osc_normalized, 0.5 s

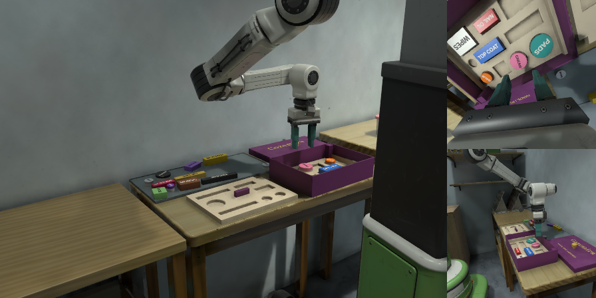R 646 -197 100, 0 -1 -100, 13 99 -1, 46. Base. Camera -523 523 535, 89 -33 -31, -36 -93 -2

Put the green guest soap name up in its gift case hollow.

[-0.020, 0.683, -0.008, -0.002, -0.006, -0.562, 0.01, 0.000, 0.000, 0.000]
